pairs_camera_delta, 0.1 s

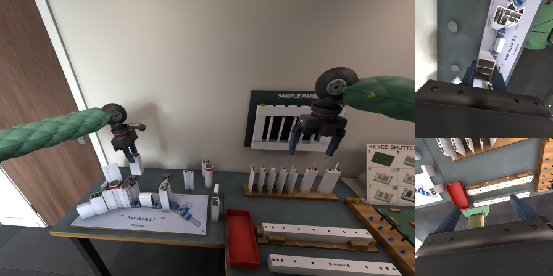R 338 45 496, 0 89 46, 100 3 -6, 110. L -335 90 688, 15 88 45, -4 46 -88, 32. Base. Camera 641, 0 -89 -46

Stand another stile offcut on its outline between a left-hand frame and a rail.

R: position x=+0 y=+0 z=+0 | L: position x=+47 y=+24 z=-29 rotation rx=-0.5 ry=+2.8 rz=+0.9 grip=-8
